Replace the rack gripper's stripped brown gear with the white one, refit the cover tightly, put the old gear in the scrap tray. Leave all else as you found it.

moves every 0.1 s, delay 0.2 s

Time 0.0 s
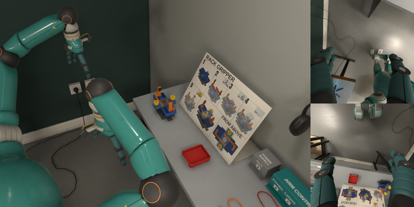C543 R462673387501600500436500577126t500425646i512574647m488574647e502638328 L416668490500600501564500423126t500575645i512426647m488426647e352645473

hold
B503502501
B512506502
B524511504
B536517506
B546522508
B552525510
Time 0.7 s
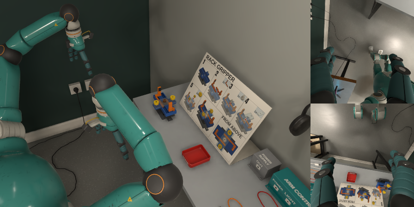C543 R465673394501600501435500576126t500425646i512574647m488574647e505638334 L418667497501600501565500424126t500575645i512426647m488426647e354645478

B555527511
B556527510
B554526510
B550524509
B543521508
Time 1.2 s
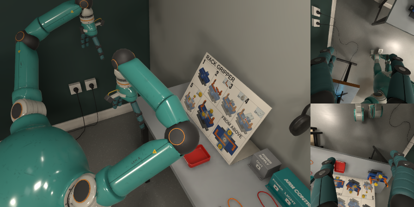C543 R476673427501600500432500574126t500425646i512574647m488574647e517638367 L425668528500600501567500426126t500575645i512426647m488426647e361645506

B533516506
B521510504
B510504502
hold
hold
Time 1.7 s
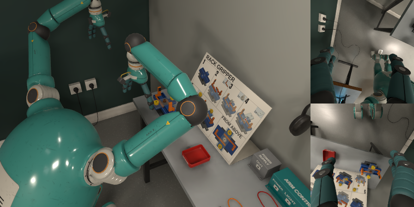C543 R482674449501600500430500572126t500425646i512574647m488574647e526638392 L429668549500600500569500428126t500575645i512426647m488426647e367645527

hold
hold
hold
hold
hold
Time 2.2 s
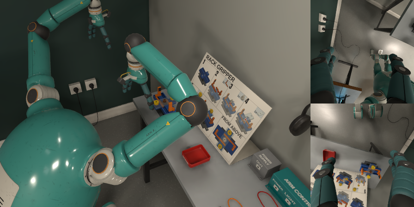C543 R482673448501600500430500572126t500425646i512574647m488574647e526638392 L429668548500600501569500428126t500575645i512426647m488426647e367645527

R503503506500513500500t500506500i500494500m500494500
R506507512499526501500t500512500i500488500m500488500
R507508514499532501500i500489500
R507508514500533500500t500510499i500490499m500490499
R507508514500533499500t500507500i500489500m500489500e500503507
R507508515500533500500t500506500i500489500m500489500
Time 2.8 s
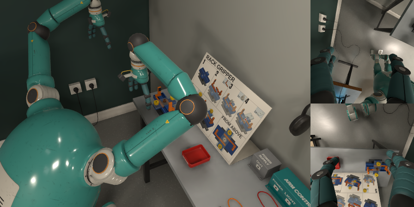C543 R484676452500600499456500590111t500435646i512563647m488563647e526638394 L429668548500600501569500428126t500575645i512426647m488426647e367645527

R508509515500534500500t500505500i500488500m500488500
R508509515500534500500t500506500i500489500m500489500
R507508515500533499500t500507500i500489500m500488500e500504509
R507508515500533499500t500508500i500488500m500488500
R507509515500534500500t500509500i500488500m500488500
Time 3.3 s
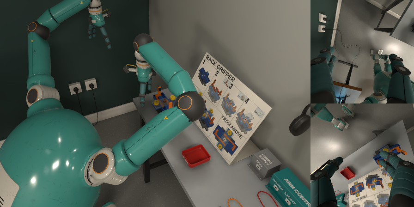C543 R488680460500600499518501598085t500445646i512547647m488548647e525639397 L429668548500600501569500428126t500575645i512426647m488426647e367645527

R508508514501534500500t500509500i500488500m500488500
R508508514500534500500t500509500i500488500m500488500
R507508515500533500500t500509500i500489500m500490500e499505510
R507509515500533499500t500511500i500494500m500495500e499506512
R508509514500534499500t500512500i500496500m500496500e498502509
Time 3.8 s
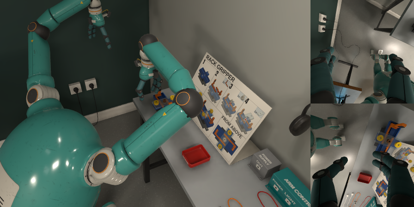C543 R492685468500600500573500568056t500457646i512531647m488531647e524640402 L429668548500600501569500428126t500575645i512426647m488426647e367645527

R507508514500534500500t500512500e496499507
R507508515500533500500t500504499i500495499m500495499e495498507
R507508515500533500500t500513496i500488497m500488497e497503510
R507508515500534499500t500504499i500498499m500498499e499508511
R508509514500534499500t500511497i500495498m500494498e498506510
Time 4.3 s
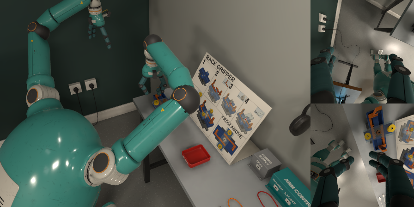C543 R496689477500600499599500511034t500472646i512523647m488523647e522641407 L429668548500600501569500428126t500575645i512426647m488426647e367645527

R508509514500533500500t500497502i500507502m500506502e496501509
R507508514500532500500
R506507512500528500500t500495502
R504504507500517500500m500503500
Ri500501500
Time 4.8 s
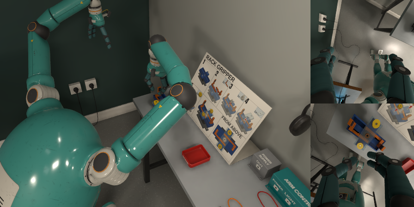C543 R500694485500600499587500450026t500477645i512521646m488521646e521643413 L429668548500600501569500428126t500575645i512426647m488426647e367645527

hold
R500500500
R499502501501500499500
R498512501501504499500
R497523501500508500500
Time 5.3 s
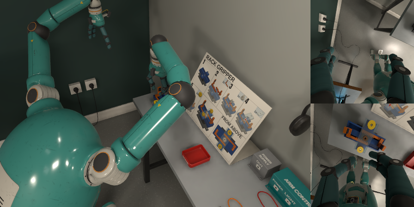C543 R501695486500600500578500438031t500476645i512524647m488523646e520643414 L429668548500600501569500428126t500575645i512426647m488426647e367645527

R496534502500512500500
R496539502500513500500e503509504
R497531501500508500500
R499519500500503500500
R500508499
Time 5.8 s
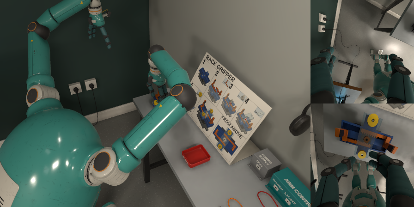C543 R500709487500600500567500426031t500476645i512524647m488523646e522647416 L429668548500600501569500428126t500575645i512426647m488426647e367645527

hold
R500500500
hold
Rt500504500i500495500m500496500
Rt500505500i500494500
R500500500500499500500m500496500
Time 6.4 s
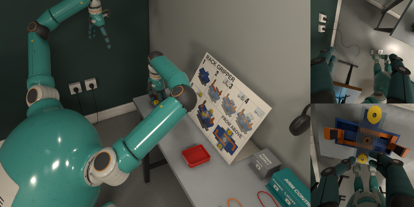C543 R499714487501600500565500424031t500476645i512524647m488523646e522649416 L429668548500600501569500428126t500575645i512426647m488426647e367645527

R500500500500498500500t500505500i500494500m500496500
R500500500500497500500t500505500i500494500m500496500
R500500500500491500500t500505500i500494500m500496500
R500500500500482500500t500499500i500499499m500496500
R500500500500467501500m500496500
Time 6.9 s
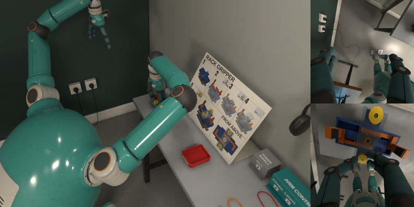C543 R499714487501600500569500427018t500482646i512516647m488517646e522649416 L429668548500600501569500428126t500575645i512426647m488426647e367645527

R500500499500453501500t500505498i500495498m500498499e505508499
R500500499501446500500t500514495i500488497m500494498
R499500500501444500500t500521491i500483494m500490495
R500500500500444500500t500523489i500481492m500486494e504509501
R500500499500445500500t500522490
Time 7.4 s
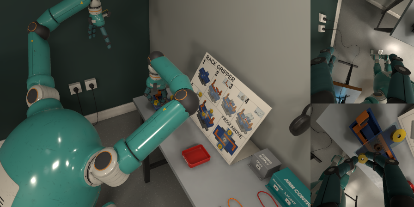C543 R499714487500600500600500496015t500483645i512515647m488515646e525653416 L429668548500600501569500428126t500575645i512426647m488426647e367645527

R500499499501445500500t500521490
R501499499500444500500e504509500
R501499499500444500500
R501499500500445500500e502506501
R501499500500445500500
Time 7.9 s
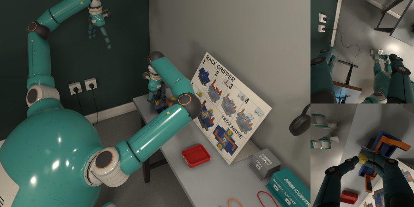C543 R499714487500600500554500584013t500484645i512515647m488514646e527658417 L429668548500600501569500428126t500575645i512426647m488426647e367645527

R500499500500444500500
R501499500500444500500e502507501
R501499500501445500500
R500499500501445500500
R500499500500444500500e501505501
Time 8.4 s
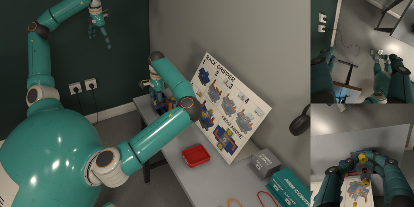C543 R500714487500600500455500589013t500484645i512515647m488514646e528662418 L429668548500600501569500428126t500575645i512426647m488426647e367645527

R500499500500444500500
R500499500500444500500
R500499500500445500500e500506503
R500499500500445500500
R500499500501445500500
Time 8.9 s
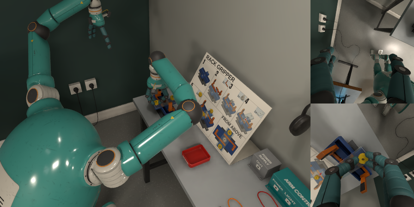C543 R500714487500600500400500506013t500484645i512514647m488514646e529667419 L429668548500600501569500428126t500575645i512426647m488426647e367645527

R500499500501444500500e501504500
R500499499500444499500
R500499499500444499500
R500499499500445500500e501505500
R500499499501449500500
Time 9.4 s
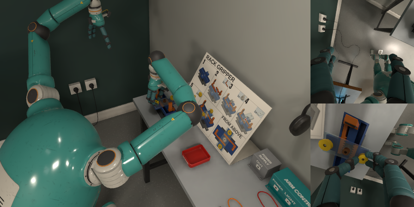C543 R500714488500600500445500417013t500484645i512514647m488514646e529670420 L429668548500600501569500428126t500575645i512426647m488426647e367645527

R500499499500468500500
R501499499500488500500
hold
hold
R500500500500500500500
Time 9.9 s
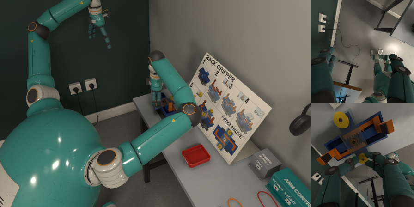C543 R500714488500600500502500400013t500484645i512514647m488514646e529672421 L429668548500600501569500428126t500575645i512426647m488426647e367645527

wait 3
R501499499500501500500t500518492i500485494m500488495
R501499499500502500500t500508497i500493498m500495498
R501499499500502500500t500499500i500501500m500501500
R501499499500503500500t500498500i500502500m500502500
R501499499500509500500t500498500i500503500m500503500
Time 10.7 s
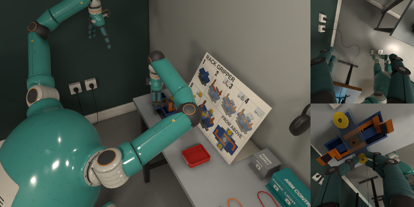C543 R500714488500600500500500400014t500483645i512515647m488514646e529672421 L429668548500600501569500428126t500575645i512426647m488426647e367645527

R501500500500518500500t500497500i500504500m500504500
R500500500500534500500t500496500i500506500m500505500
R500500500500548500500e500493497
R501500499499553500500t500498500i500503500
R501500499499554500500
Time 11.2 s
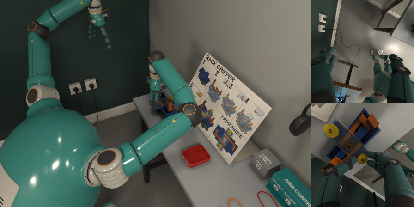C543 R500713487500600500462500407024t500478646i512520647m488520646e529672420 L429668548500600501569500428126t500575645i512426647m488426647e367645527

R500501500500554500500
R500500500500555500500e499493499
R500500499499555500500m500500501
R500500499499555500500
R500501499500555500500e500494497
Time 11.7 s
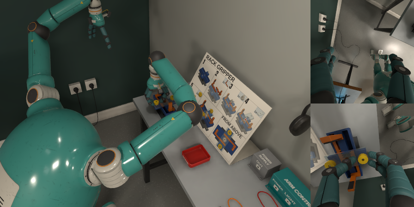C543 R500713487500600500401500484027t500477646i512522647m488521646e529668419 L429668548500600501569500428126t500575645i512426647m488426647e367645527

R500500499500554500500
R500499499500554500500e499493498
R500500500500555500500
R499500500500555500500e498491498
R499500499499555500500
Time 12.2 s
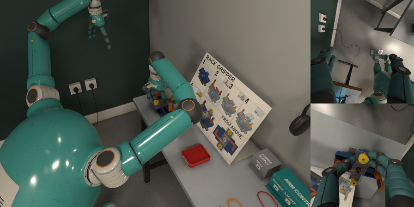C543 R500714487500600500435500576027t500477646i512522647m488521647e529665418 L429668548500600501569500428126t500575645i512426647m488426647e367645527

R499500499499555500500
R499500500500555500500e498492498
R499500501500555500500
R500500501500555500500e497490498
R499500500500554500500
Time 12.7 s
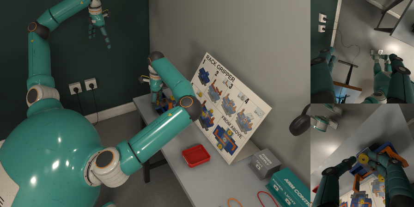C543 R500714486500600500532500595027t500477646i512522647m488521647e528661417 L429668548500600501569500428126t500575645i512426647m488426647e367645527

R499500500500555500500
R500501501500555500500e496491500
R500500501500555500500
R500499501500555500500
R500500500499555500500e495490499
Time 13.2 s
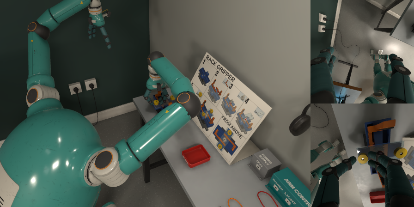C543 R499714487500600500598499521027t500477646i512522647m488521647e526656417 L429668548500600501569500428126t500575645i512426647m488426647e367645527

R500500501499555500500
R500500501500551500500
R500500501500531500500
R500500500500511500500
hold
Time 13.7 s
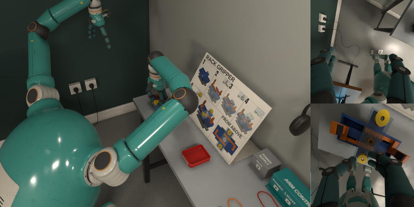C543 R499714487500600500573500432027t500477646i512522647m488521647e524652417 L429668548500600501569500428126t500575645i512426647m488426647e367645527

hold
Rt500505500i500495500m500495500
R500500499500499500500i500494500m500494500
R500500499500498500500t500505500m500494500
R500500500500497500500t500505500i500494500m500494500
R500500500500491500500t500500499i500494500m500494500e499499501
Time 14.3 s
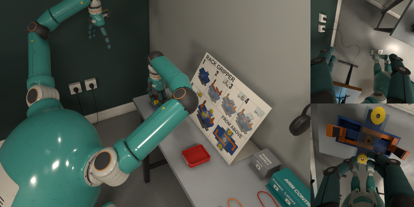C543 R499714487500600500571500429019t500481646i512518647m488517647e524651416 L429668548500600501569500428126t500575645i512426647m488426647e367645527

R500500500500482500500t500502499i500498499m500498499
R500500500500467500500t500508497i500495497m500495497
R500500500500453500500t500515495i500491496m500491496
R500500499501447500500t500518493i500487495m500488495e504507500
R500500499501445501500
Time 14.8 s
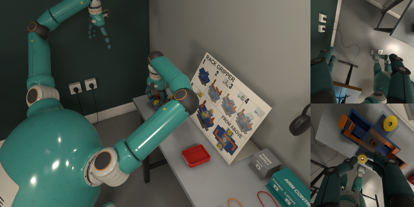C543 R499714487500600500592500462015t500482646i512515647m488514647e524653417 L429668548500600501569500428126t500575645i512426647m488426647e367645527

R500500499500445500500i500487495m500488495
R500499499500445500500e503508501
R500499499500445500500
R500499499500445500500
R500500499500446500500e503507500
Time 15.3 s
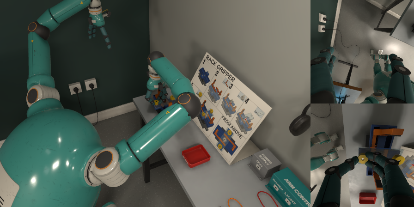C543 R499714487500600500581500559013t500484645i512515647m488514646e527657417 L429668548500600501569500428126t500575645i512426647m488426647e367645527

R500499499500445500500
R500499499500445501500
R500499499500445501500e503507499
R500499499501445500500
R500499499501445500500
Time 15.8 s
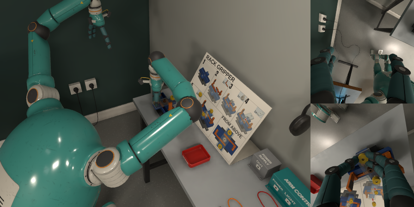C543 R500714487500600500491500600013t500484645i512515647m488514646e528662418 L429668548500600501569500428126t500575645i512426647m488426647e367645527

R500499499500445500500e501505501
R500499499500445500500
R500499499500445500500
R500499499500445500500
R500499499500445499500e500504502
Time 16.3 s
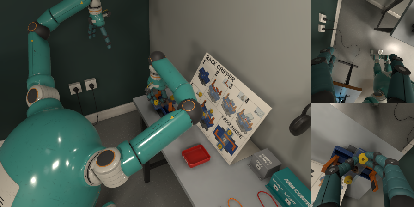C543 R500714487500600501410499544013t500484645i512515647m488514646e529666418 L429668548500600501569500428126t500575645i512426647m488426647e367645527

R500499499500445499500
R500499499500445500500
R500499499500445500500e500503501
R500499499500445500500
R500499499500445500500
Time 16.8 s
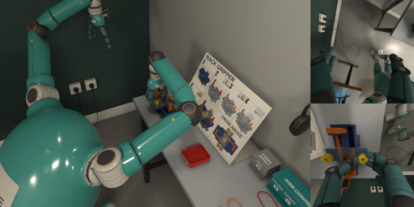C543 R500714488500600500416500445013t500484645i512515647m488514646e529670420 L429668548500600501569500428126t500575645i512426647m488426647e367645527

R500499499500445500500
R500499499501449500500e501503499
R501499499501469500500
R501499499500489500500
hold
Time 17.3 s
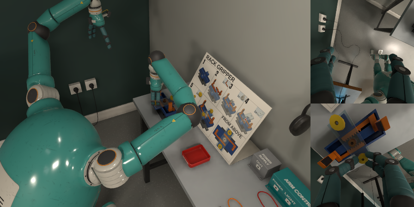C543 R499714488500600500497500400013t500484645i512515647m488514646e529672421 L429668548500600501569500428126t500575645i512426647m488426647e367645527

hold
Rt500512495i500490496m500491496
R501499499500502499500t500504499i500497499m500497499
Rt500499500i500501500m500501500
R501499499500504500500t500498500i500502500m500502500
R501500499500510500500t500497500i500504500m500503500
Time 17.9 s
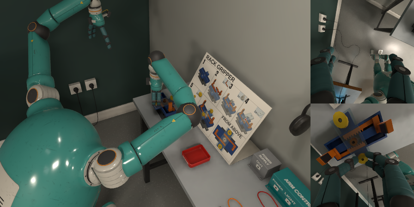C543 R499713488500600500501500400015t500483646i512515647m488514646e529672421 L429668548500600501569500428126t500575645i512426647m488426647e367645527

R501500500500518500500t500497500i500505500m500504500
R501500500500533500500t500496499i500505500m500507500
R501500500500548500500t500498500m500505500e500494498
R501500500499554500500
R500500499499555500500
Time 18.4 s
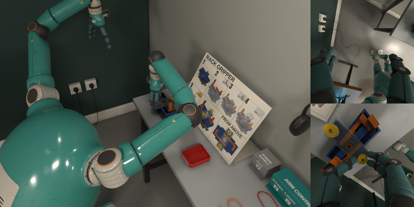C543 R500713487500600500463500407025t500478645i512521647m488520647e530672420 L429668548500600501569500428126t500575645i512426647m488426647e367645527

R500501499499555500500e499494499
R501500500500554500500
R500500499500555500500
R500499499500555500500e500492496
R500500499499554500500
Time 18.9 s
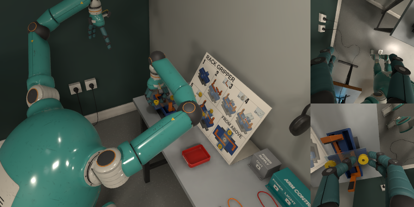C543 R500713487500600500401500484027t500477646i512522647m488522647e529669419 L429668548500600501569500428126t500575645i512426647m488426647e367645527

R500500499500555500500
R499500499500555500500e499494499
R500500500500555500500
R500500500499555500500e498491498
R499500500499554500500
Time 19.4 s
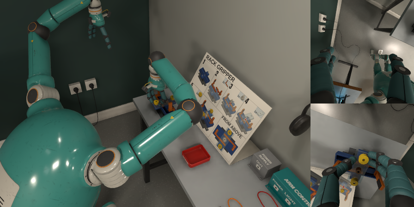C543 R500713486500600500436500576027t500477646i512522647m488522647e529666418 L429668548500600501569500428126t500575645i512426647m488426647e367645527

R499500500500555500500
R499501500500555500500e498492498
R499500500500555500500
R499500500500554500500
R499500500500555500500e497491499
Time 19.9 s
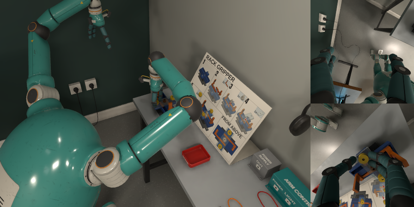C543 R500714486500600500532500595027t500477646i512522647m488522647e528661417 L429668548500600501569500428126t500575645i512426647m488426647e367645527

R500500500499555500500
R500500501500555500500e496490499
R499500501500555500500
R500499501500554500500
R500500501500554500500e495489499
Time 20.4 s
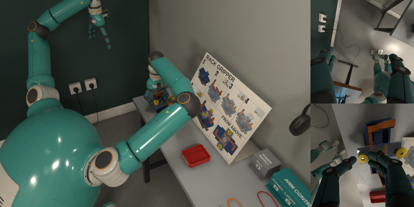C543 R499714487500600500598500521027t500477646i512522647m488522647e526657417 L429668548500600501569500428126t500575645i512426647m488426647e367645527

R500501501500555500500
R500500501499552500500
R500500500499532500500
R500500500500511500500
hold
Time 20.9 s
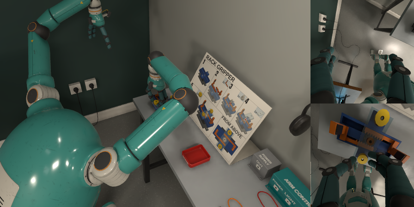C543 R499714487500600500573500432027t500477646i512522647m488522647e524652417 L429668548500600501569500428126t500575645i512426647m488426647e367645527

hold
R500500500500499500500t500505500i500495500m500496500
Rt500506500m500495500
R500500500500498500500t500506500i500495500m500495500
R500500500500496500500i500495500m500495500
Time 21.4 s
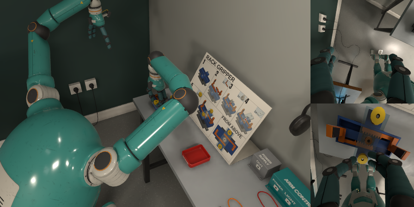C543 R499714487500600500571500429023t500479646i512520647m488520647e524652417 L429668548500600501569500428126t500575645i512426647m488426647e367645527

R500500499500491500500t500500499i500495500m500495500
R500500499500483500500t500500499i500497500m500495500e501500498
R500500499500467500500t500506498i500497499m500498499
R499500499500453500500t500514496i500494497m500495498
R500500499500446500500t500519493i500489495m500491496e504509501
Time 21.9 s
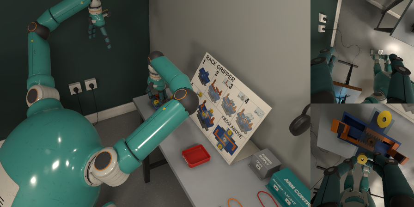C543 R500714487500600500584500445017t500480646i512515647m488514647e524652416 L429668548500600501569500428126t500575645i512426647m488426647e367645527

R500500499500445500500t500518492i500487494m500489495
R501500499501446500500t500517493i500486495
R501500499501446501500e505508498
R501499499500445500500i500486495
R501499499500445500500
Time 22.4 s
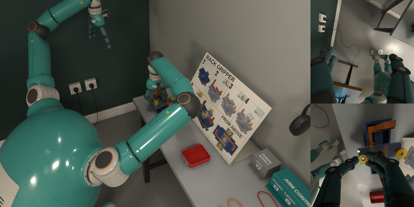C543 R499714487500600500591500541013t500484645i512516647m488514646e526657417 L429668548500600501569500428126t500575645i512426647m488426647e367645527

R501499499500445500500e503509501
R501499499500445500500
R501499500500445500500e502506500
R501500500500445500500
R500499500501445500500
